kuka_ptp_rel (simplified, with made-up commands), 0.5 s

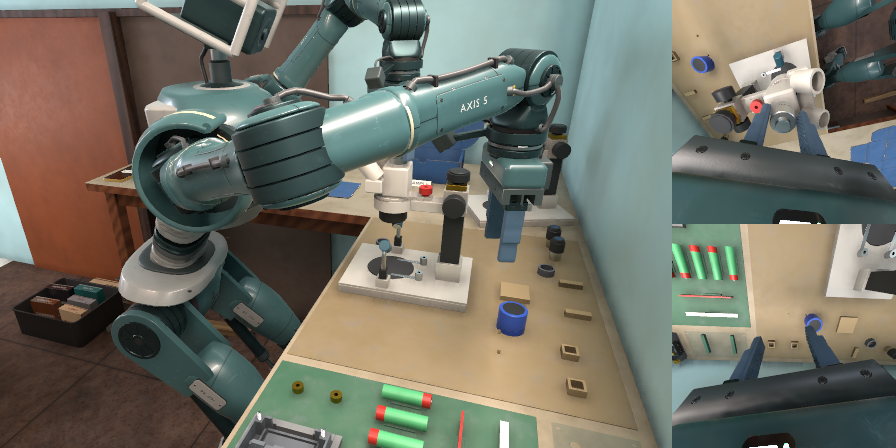R joints 119 50 -105 90 108 -98 36, 484 -280 194, 0 0 -100, -5 100 0, 58. L joints 142 3 -110 90 142 -80 121, 351 -56 252, 1 0 -100, -74 67 -1, 37. Torso joints 264. Base. Camera 325 -852 472, -9 91 -41, 100 10 -1

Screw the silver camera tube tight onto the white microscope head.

L: PTP_REL {A1 0.16, A2 0.09, A3 -0.02, A4 0.23, A5 -0.04, A6 0.23, A7 7.72}
L: GRIP(0.0)
